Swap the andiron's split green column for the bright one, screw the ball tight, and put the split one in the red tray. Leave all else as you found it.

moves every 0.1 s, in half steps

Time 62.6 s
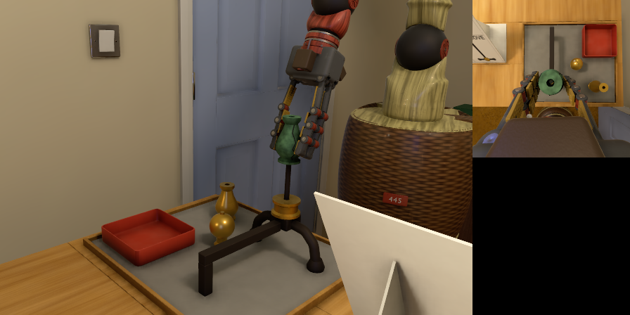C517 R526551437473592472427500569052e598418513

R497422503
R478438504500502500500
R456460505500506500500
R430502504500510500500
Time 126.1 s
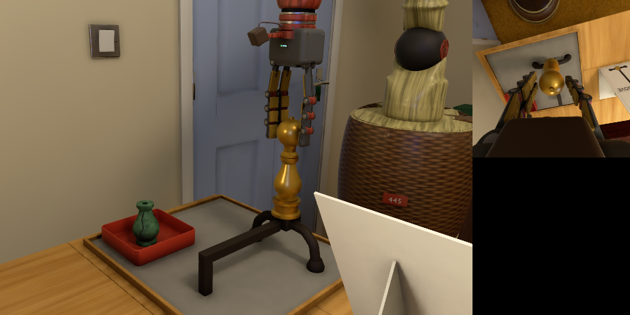C517 R526548436500600500555500417062e587421501

hold
R502498501
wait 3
R501496502500500500460
R501496502500500500460
R502496501500500500460
hold
hold
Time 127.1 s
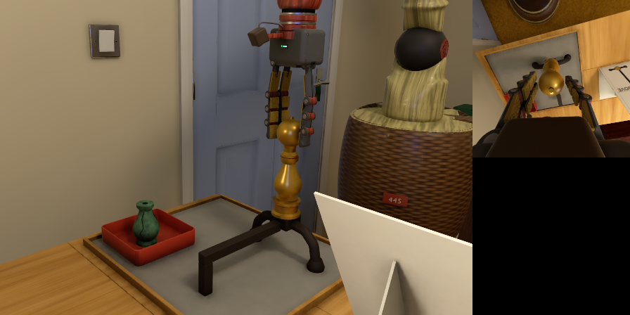C517 R526548436500600500555500416061e587421501

R501498502500500500460
R501498502500500500460
R501498502500500500490
R501498502500500500490
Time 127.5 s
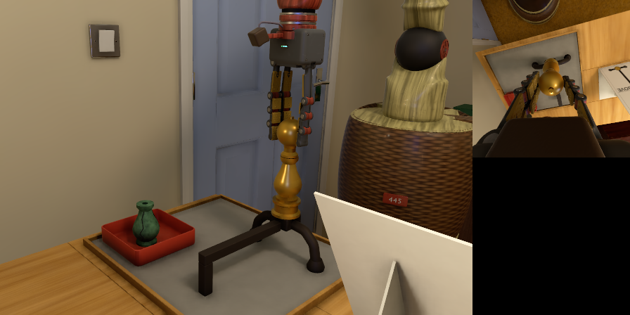C517 R526548436500600500555500417049e586421501

R501498502500500500490
R501498502498512501500
R501498502498532501500
R501498502500558500500
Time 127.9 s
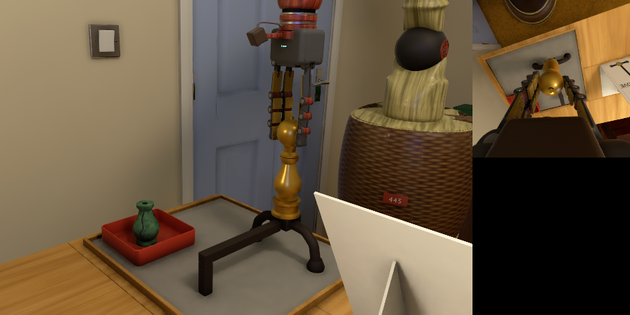C517 R526548436500600500546500411049e587421501

R501498502500584500500
R501498502500600500500
R501498502500604500500
R501498502500606500500
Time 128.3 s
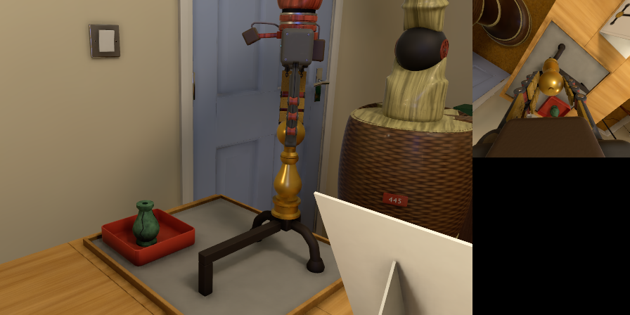C517 R526548436500600500479500402049e587421501

R501498502500606500500
R501498502500606500500
R501498502500604500500
R501498502498604501500
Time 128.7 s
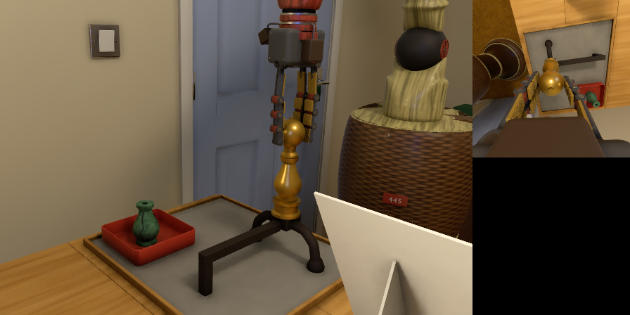C517 R526548436500600500416500445049e587421501

R502498501498606501500
R501498502498606501500
R501498502500606500500
R501498502500606500500
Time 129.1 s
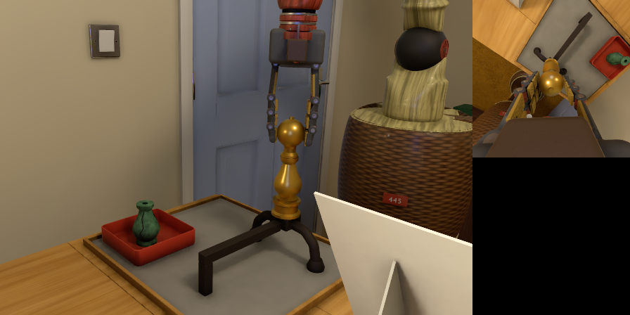C517 R526548437500600500402500520049e587421501

R501498502498604501500
R501498502498604501500
R501498502500606500500
R501498502500606500500
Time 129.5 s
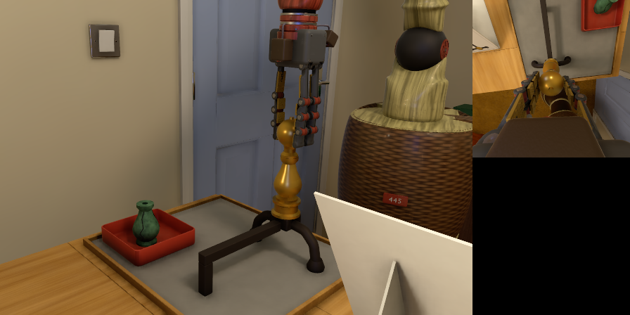C517 R526548437500600500437500577049e587421501

R501498502498606501500
R501498502498604501500
R501498502498604501500
R501498502498606499500
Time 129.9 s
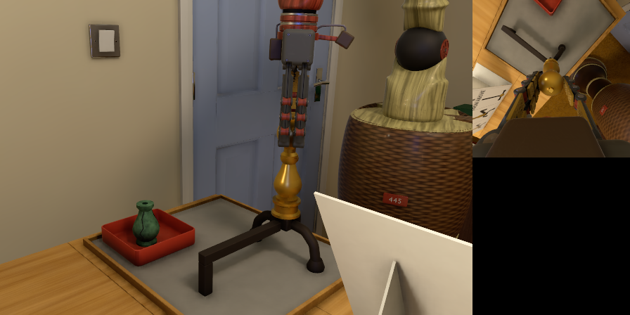C517 R526548437500600501519499598049e587421501

R501498502498606499500
R501498502498600501500
R501500502498588501500
R501500502498576501500
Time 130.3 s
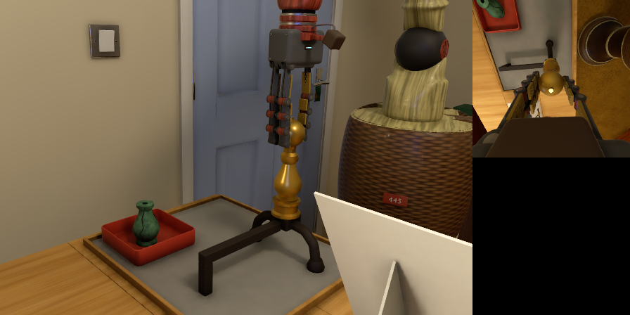C517 R526548436500600500575499566049e586421501

R501500502500570500500
R501500502501564502500
R501500502500558500500
R501500502498552501500
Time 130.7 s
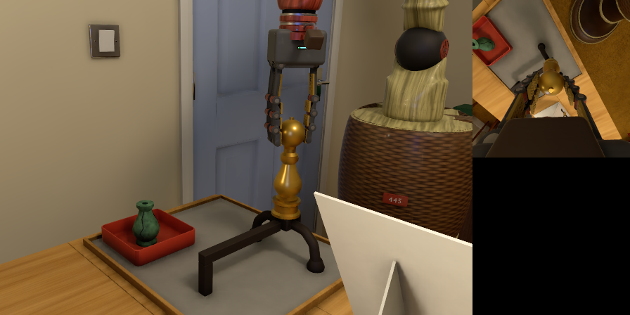C517 R526548436500600500597500523049e586421501

R501500502498546501500
R499500504500540500500
R500500506502534499500
R502500506500526500500
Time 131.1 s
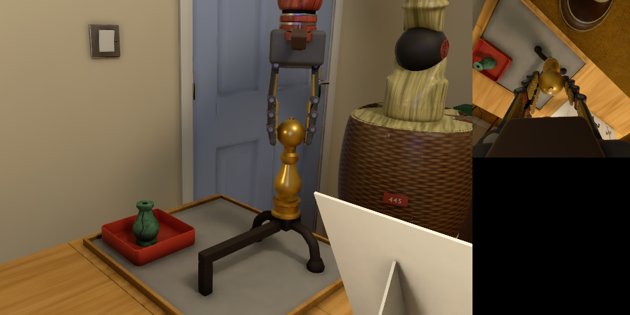C517 R526548436500600500600500494049e586421501

R501500504500516500500
R501498504
hold
hold
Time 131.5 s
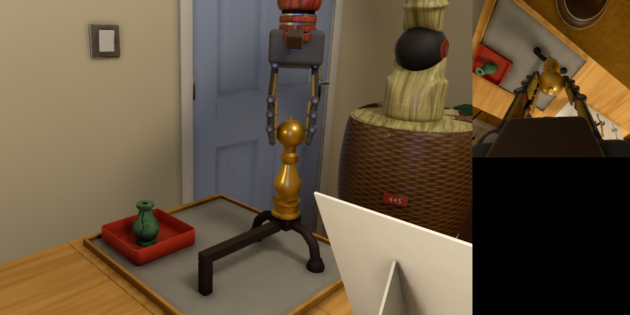C517 R526548436500600500599500487049e586421501

R501498504500504500540
R501498504500504500540
R501498504500502500540
R501498502500502500540
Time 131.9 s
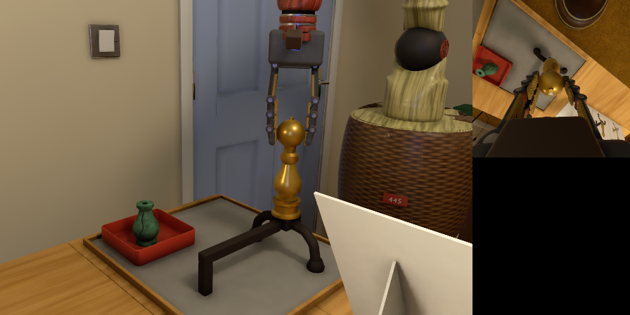C517 R526548437500600500599500486052e586421501

R501496502501502502540
R502496501501502502540
R502496501500500500533
hold
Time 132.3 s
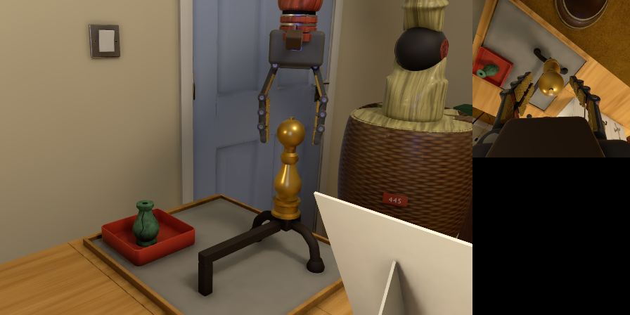C517 R526548437500600500599500485084e587421501

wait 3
R502498501
hold
hold
R501496502
hold
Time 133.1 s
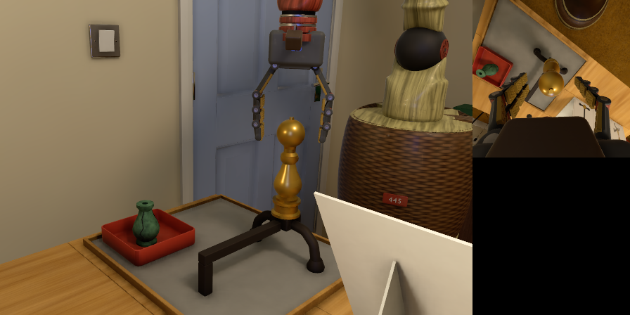C517 R526548437500600500599500485100e586421501

R501488502
R502476501
R502458501
R506438505498500501500
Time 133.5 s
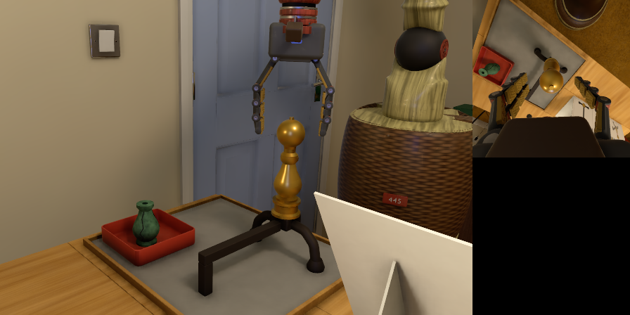C517 R526545436500600500599500485100e588420502

R512426511494500506500
R522426525486500515500
R534434536479498521500
R537442541477498522500
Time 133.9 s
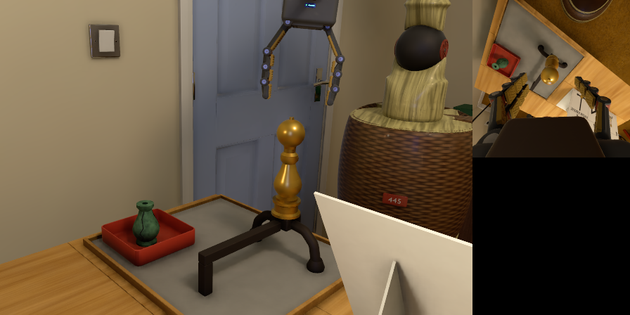C517 R528531440493599493599506485100e600412516

R534452538477498522500
R530460531481498518500
R523468522486498515500
R515476516490498509500
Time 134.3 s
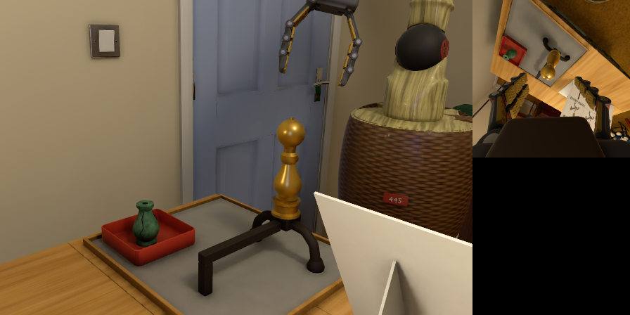C517 R536521447476594476597520484100e616407532

R508486512494500506500
hold
R501496504
hold
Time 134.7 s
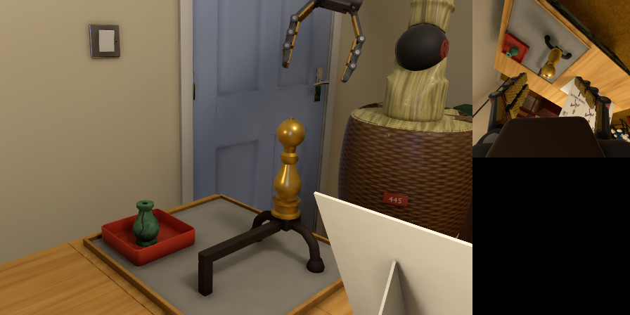C517 R537520448474593473596523484100e619407535

hold
hold
hold
R499496504
hold
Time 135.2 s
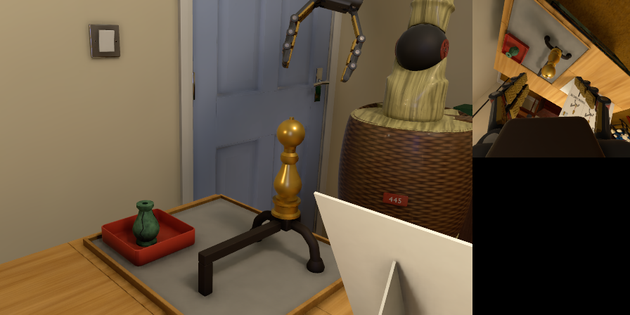C517 R537519449474593473596522484100e619407535

hold
hold
hold
hold
